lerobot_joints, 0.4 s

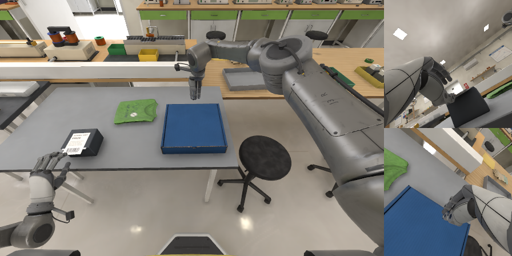R joints 93 21 -104 39 -74 59 -144, 772 -6 134, -31 0 -95, 95 0 -31, 0, tips 18 48 133, 25 59 136, 6 54 135, -12 55 131. L joints -2 82 -67 98 -90 -91 163, 423 497 95, 96 7 -26, -26 -2 -96, 34, tips 15 -26 134, 25 -76 135, 7 -76 135, -12 -76 131. Torso joints 726. Base. Head 0 49. Camera 133 3 622, 66 0 -75, 0 -100 0
{"right_j1.pos": 93.3, "right_j2.pos": 20.7, "right_j3.pos": -103.5, "right_j4.pos": 38.5, "right_j5.pos": -74.1, "right_j6.pos": 59.2, "right_j7.pos": -144.4, "right_grip.pos": 0, "right_thumb_x.pos": 18.1, "right_thumb_y.pos": 47.8, "right_thumb_z.pos": 133.4, "right_index_x.pos": 25.5, "right_index_y.pos": 58.5, "right_index_z.pos": 135.5, "right_middle_x.pos": 6.2, "right_middle_y.pos": 53.9, "right_middle_z.pos": 135.3, "right_ring_x.pos": -11.5, "right_ring_y.pos": 55.3, "right_ring_z.pos": 131.2, "left_j1.pos": -1.7, "left_j2.pos": 82.1, "left_j3.pos": -67.1, "left_j4.pos": 98.2, "left_j5.pos": -90.0, "left_j6.pos": -90.9, "left_j7.pos": 163.3, "left_grip.pos": 32, "left_thumb_x.pos": 14.5, "left_thumb_y.pos": -26.0, "left_thumb_z.pos": 134.4, "left_index_x.pos": 25.1, "left_index_y.pos": -75.6, "left_index_z.pos": 135.5, "left_middle_x.pos": 6.6, "left_middle_y.pos": -75.9, "left_middle_z.pos": 135.1, "left_ring_x.pos": -11.6, "left_ring_y.pos": -76.1, "left_ring_z.pos": 131.1, "t1.pos": 726.3, "forward.pos": 0.0, "left.pos": 0.0, "turn_left.pos": 0.0, "pan.pos": 0.1, "tilt.pos": 48.7}

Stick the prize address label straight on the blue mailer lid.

{"right_j1.pos": 93.3, "right_j2.pos": 20.7, "right_j3.pos": -103.5, "right_j4.pos": 38.5, "right_j5.pos": -74.1, "right_j6.pos": 59.2, "right_j7.pos": -144.4, "right_grip.pos": 0, "right_thumb_x.pos": 18.1, "right_thumb_y.pos": 49.5, "right_thumb_z.pos": 133.0, "right_index_x.pos": 25.2, "right_index_y.pos": 56.1, "right_index_z.pos": 134.7, "right_middle_x.pos": 6.1, "right_middle_y.pos": 52.5, "right_middle_z.pos": 134.1, "right_ring_x.pos": -11.5, "right_ring_y.pos": 55.2, "right_ring_z.pos": 131.2, "left_j1.pos": -1.2, "left_j2.pos": 79.0, "left_j3.pos": -66.7, "left_j4.pos": 94.1, "left_j5.pos": -91.0, "left_j6.pos": -92.3, "left_j7.pos": 164.0, "left_grip.pos": 28, "left_thumb_x.pos": 14.5, "left_thumb_y.pos": -30.0, "left_thumb_z.pos": 133.9, "left_index_x.pos": 25.1, "left_index_y.pos": -72.6, "left_index_z.pos": 135.5, "left_middle_x.pos": 6.6, "left_middle_y.pos": -73.0, "left_middle_z.pos": 135.1, "left_ring_x.pos": -11.6, "left_ring_y.pos": -73.0, "left_ring_z.pos": 131.1, "t1.pos": 726.3, "forward.pos": -0.2, "left.pos": 0.0, "turn_left.pos": 0.0, "pan.pos": 0.1, "tilt.pos": 48.7}
